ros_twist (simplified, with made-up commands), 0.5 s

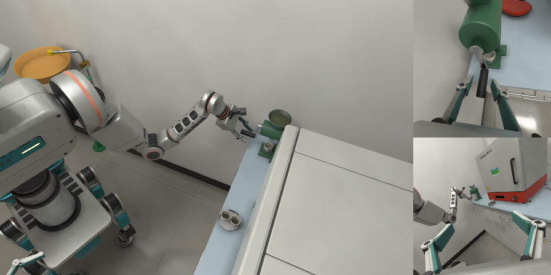R 466 -87 204, 21 96 -17, 96 -24 -15, 144. L 462 775 60, 46 46 -76, 32 -89 -34, 50. Camera 839 61 1024, -40 47 -79, 72 69 4

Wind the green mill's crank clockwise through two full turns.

right_twist: {linear: {x: 0.000, y: 0.000, z: 0.000}, angular: {x: 0.00, y: 0.00, z: 0.00}}
right_gripper: {position: 0.144}
left_twist: {linear: {x: 0.001, y: 0.000, z: -0.002}, angular: {x: 0.00, y: 0.00, z: 0.00}}
left_gripper: {position: 0.015}
